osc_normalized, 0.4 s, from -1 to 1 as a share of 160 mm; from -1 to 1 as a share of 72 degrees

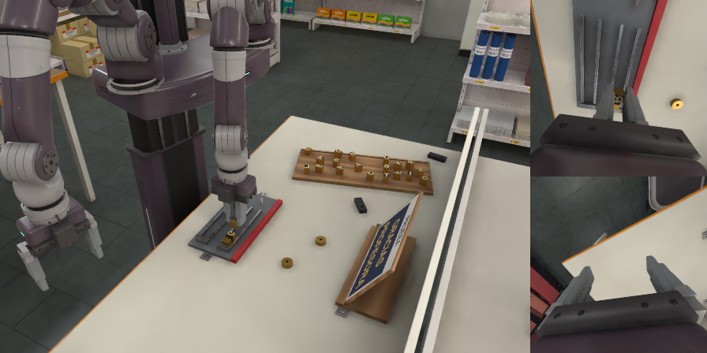R 293 -521 173, -1 1 -100, 0 100 1, 94. L 317 -138 61, 0 1 -100, 96 27 0, 19. Base. Camera 945 -686 751, -57 59 -57, 73 69 -2

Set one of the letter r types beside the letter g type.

[0.000, 0.000, 0.000, 0.000, 0.000, 0.000, -1.00, 0.006, -0.005, -0.119, 0.000, 0.000, 0.000, 1.00, 0.000, 0.000, 0.000]
